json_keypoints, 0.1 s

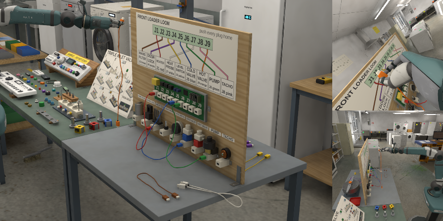R 699 -134 610, 91 38 -18, 38 -92 -5, 5, tips 18 32 124, 17 60 125, 7 45 63. Base. Camera 103 -2391 995, 32 89 -33, 94 -34 -1
{"arm": {"points": [590.0, -179.7, 631.5, 694.2, -122.6, 610.8, 703.7, -145.7, 609.6], "thumb": [17.6, 32.4, 124.3], "index": [17.0, 59.6, 125.3], "middle": [6.8, 45.1, 62.7]}, "base": [0.0, 0.0, 0.000]}

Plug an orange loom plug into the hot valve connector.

{"arm": {"points": [589.7, -179.7, 631.8, 694.9, -124.9, 610.9, 702.4, -143.4, 610.0], "thumb": [19.2, 49.6, 119.0], "index": [19.3, 41.7, 118.3], "middle": [6.8, 45.2, 62.6]}}
